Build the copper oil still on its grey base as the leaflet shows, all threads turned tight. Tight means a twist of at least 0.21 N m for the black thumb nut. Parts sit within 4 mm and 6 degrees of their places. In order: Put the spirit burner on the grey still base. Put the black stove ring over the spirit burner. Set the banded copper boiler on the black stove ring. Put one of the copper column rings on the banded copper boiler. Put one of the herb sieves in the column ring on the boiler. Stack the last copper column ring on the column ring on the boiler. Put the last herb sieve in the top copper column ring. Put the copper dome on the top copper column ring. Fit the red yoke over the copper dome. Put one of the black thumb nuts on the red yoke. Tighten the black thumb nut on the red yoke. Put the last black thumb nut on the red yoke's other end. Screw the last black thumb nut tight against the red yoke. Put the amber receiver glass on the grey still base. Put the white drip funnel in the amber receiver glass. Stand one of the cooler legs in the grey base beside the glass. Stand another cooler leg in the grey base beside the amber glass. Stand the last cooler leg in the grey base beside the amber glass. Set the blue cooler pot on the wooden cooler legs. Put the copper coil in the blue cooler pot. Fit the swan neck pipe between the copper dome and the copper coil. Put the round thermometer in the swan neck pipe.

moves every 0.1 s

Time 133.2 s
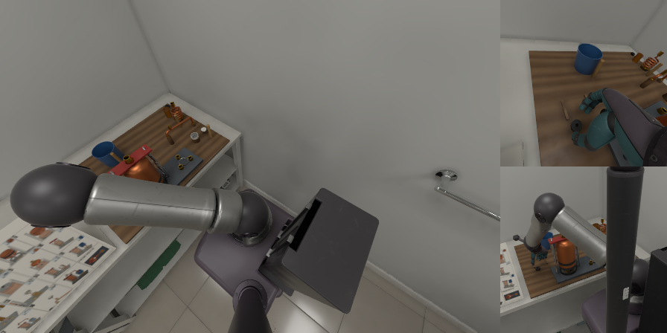C559 R345680318473595485481510598045t515516624i524577626m506577625r490540566l479539560e426566274

R502523500e490516499
hold
hold
hold
hold
R502511501t500502500i500497500m500498500
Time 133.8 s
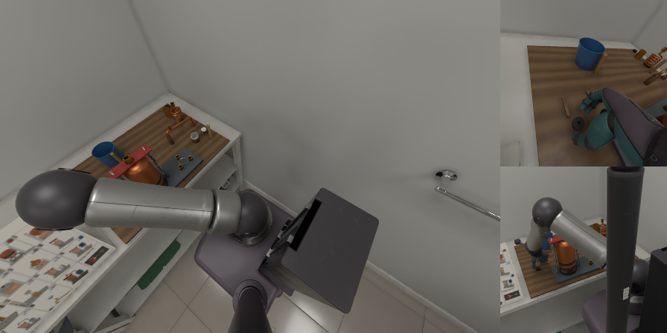C559 R345684318473595485481510598045t515516624i524577626m506577625r490540566l479539560e424570274

R502521501t500512500i500488500m500488500
R502523501i500488500
R502516500t500511500i500494500m500493500
R502506500t500503500i500496500m500496500
R502501500t500504499i500496499m500497499
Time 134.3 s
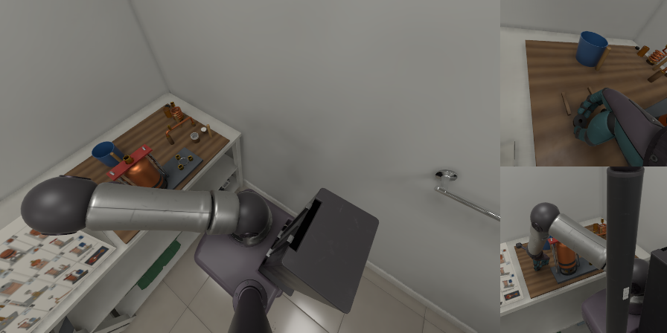C559 R345690319473595485481510598024t515527625i524566626m506566626r490540566l479539560e421574273

Rt500506498i499494498m500496498r500501499l500501499
Rt500509498i499493498m500495498r500501498l500500498
Rt500511498m500495499r500500497l500500498
Rr500500497l500500498
Rt500511497l500501498
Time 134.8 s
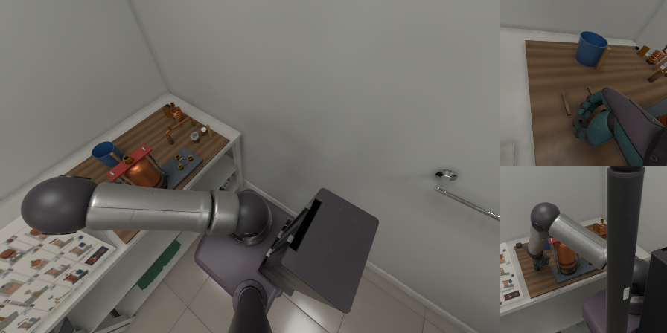C559 R345690319473595485481510598021t516528624i524563625m506564625r490540563l479539557e421574273

Rt500507498i499496499m500497499
R502499499
R502490499
R502476499
R501454499m500497499
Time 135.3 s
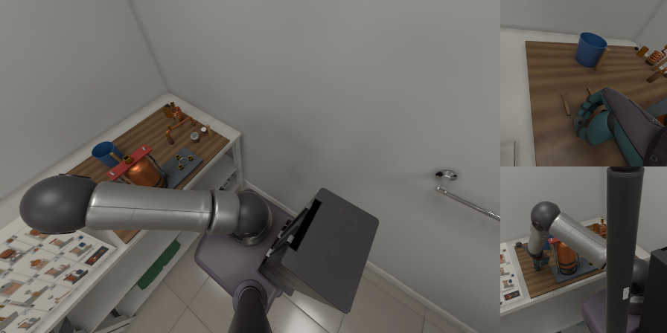C559 R345688319473595485481510598017t515531623i523561625m506563625r490541562l479540556e422572273

R502435501500497500500t500505499i500497499m500497499
R505420504500489500500t501506499i500496499m500496499
R511413508499479500500t501508498r500501499l500500499
R521412513499471500500t501509498i499496499m500496498r500501498l500500498
R530414518499468500500t501510497i499496499m500495498r500500497
